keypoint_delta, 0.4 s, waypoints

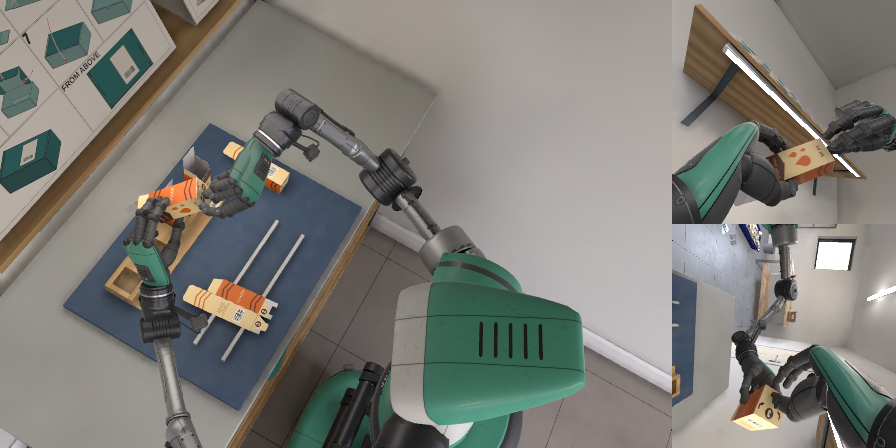R -51 1081 578, -81 56 -14, 10 -10 -99, 13, tips 16 33 124, 24 61 125, 6 62 126, -10 40 66, -21 39 60. L -120 1128 576, 28 -18 94, 57 82 -1, 37, tips 13 -20 124, 24 -72 125, 6 -73 125, -10 -43 56, -22 -42 51. Base. Camera 2336, 14 88 45, 99 -16 0

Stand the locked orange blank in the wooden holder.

R529475510500499480507494472t500499500i500501500m501500500r500500500l501500500 L501499501493487500510512499t503488498i500507499m500505499r500500500l500500500 B500500500
